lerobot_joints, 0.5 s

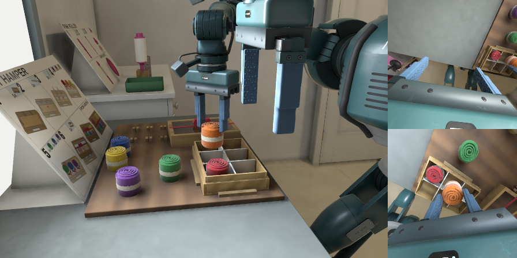R joints 114 32 -103 108 -70 83 -152, 410 -94 134, 0 1 -100, 70 -71 -1, 50. L joints 124 46 -95 105 118 -103 60, 399 196 254, 0 0 -100, 0 -100 0, 110. Torso joints 244. Base. Camera 527 539 357, -11 -93 -34, -99 13 -3
{"right_j1.pos": 114.2, "right_j2.pos": 31.7, "right_j3.pos": -103.4, "right_j4.pos": 107.6, "right_j5.pos": -70.2, "right_j6.pos": 83.2, "right_j7.pos": -152.3, "right_grip.pos": 45, "left_j1.pos": 124.1, "left_j2.pos": 46.4, "left_j3.pos": -95.1, "left_j4.pos": 104.5, "left_j5.pos": 118.0, "left_j6.pos": -102.9, "left_j7.pos": 60.4, "left_grip.pos": 100, "t1.pos": 244.1, "forward.pos": 0.0, "left.pos": 0.0, "turn_left.pos": 0.0}

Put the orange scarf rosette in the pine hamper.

{"right_j1.pos": 111.3, "right_j2.pos": 31.7, "right_j3.pos": -105.0, "right_j4.pos": 108.8, "right_j5.pos": -73.6, "right_j6.pos": 80.4, "right_j7.pos": -151.2, "right_grip.pos": 36, "left_j1.pos": 124.1, "left_j2.pos": 46.4, "left_j3.pos": -95.1, "left_j4.pos": 104.5, "left_j5.pos": 118.0, "left_j6.pos": -102.9, "left_j7.pos": 60.4, "left_grip.pos": 100, "t1.pos": 244.0, "forward.pos": 0.0, "left.pos": 0.0, "turn_left.pos": 0.0}
